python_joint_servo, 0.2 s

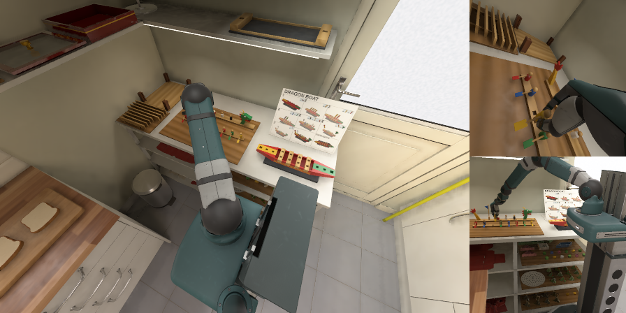R joints 50 61 72 10 0, 529 -539 928, 1 0 -100, 64 -77 1, 5, tips 15 32 124, 15 61 126, 7 44 67. Torso joints 730. Base. Head -65 55. Camera -30 108 1671, 24 -52 -82, -91 -42 0
arm.servo_j([0.876, 1.056, 1.258, 0.176, 0.007])
arm.gripper.move(0.005)
arm.move_thumb(0.015, 0.032, 0.124)
arm.move_index(0.015, 0.061, 0.126)
arm.move_middle(0.007, 0.044, 0.067)
torso.move(0.730)
base.move(0.000, 0.000, 0.000)
head.move(-1.134, 0.961)

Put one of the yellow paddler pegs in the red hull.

arm.servo_j([0.870, 0.945, 1.428, 0.129, 0.006])
arm.gripper.move(0.000)
arm.move_thumb(0.016, 0.038, 0.122)
arm.move_index(0.016, 0.054, 0.124)
arm.move_middle(0.007, 0.044, 0.064)
